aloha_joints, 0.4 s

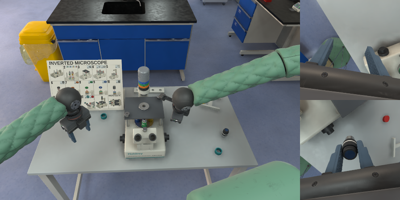R joints 133 21 -120 125 -87 62 28, 615 35 196, 38 -1 -93, 87 -33 36, 29. L joints -23 98 36 129 103 -95 93, 528 461 204, 0 1 -100, 76 -65 0, 67. Torso joints 580. Camera -24 206 950, 71 -5 -71, -6 -100 2
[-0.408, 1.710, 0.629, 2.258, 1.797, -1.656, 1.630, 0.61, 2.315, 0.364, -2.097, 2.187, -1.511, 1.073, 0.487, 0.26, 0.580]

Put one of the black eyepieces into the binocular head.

[-0.409, 1.711, 0.629, 2.258, 1.796, -1.654, 1.630, 0.61, 2.445, 0.218, -1.990, 2.316, -1.593, 1.127, 0.440, 0.16, 0.581]
